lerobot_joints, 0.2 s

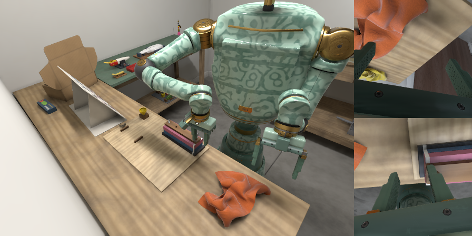R joints 75 36 -90 118 105 -106 -57, 367 -122 106, -1 0 -100, -14 -99 0, 44. L joints 15 -6 -15 129 59 -158 78, 419 156 143, 42 0 -91, 0 100 0, 110. Torso joints 406. Base. Camera 891 101 677, -66 -41 -62, -48 87 -7
{"right_j1.pos": 74.8, "right_j2.pos": 36.2, "right_j3.pos": -89.8, "right_j4.pos": 117.5, "right_j5.pos": 104.8, "right_j6.pos": -105.7, "right_j7.pos": -56.7, "right_grip.pos": 40, "left_j1.pos": 15.1, "left_j2.pos": -5.9, "left_j3.pos": -15.1, "left_j4.pos": 128.9, "left_j5.pos": 58.7, "left_j6.pos": -158.4, "left_j7.pos": 77.8, "left_grip.pos": 100, "t1.pos": 405.9, "forward.pos": 0.0, "left.pos": 0.0, "turn_left.pos": 0.0}

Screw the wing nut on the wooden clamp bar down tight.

{"right_j1.pos": 75.1, "right_j2.pos": 40.8, "right_j3.pos": -90.0, "right_j4.pos": 122.7, "right_j5.pos": 105.1, "right_j6.pos": -105.8, "right_j7.pos": -56.1, "right_grip.pos": 40, "left_j1.pos": 15.0, "left_j2.pos": -6.0, "left_j3.pos": -15.2, "left_j4.pos": 128.9, "left_j5.pos": 58.5, "left_j6.pos": -158.6, "left_j7.pos": 77.9, "left_grip.pos": 100, "t1.pos": 406.0, "forward.pos": 0.0, "left.pos": 0.0, "turn_left.pos": 0.0}
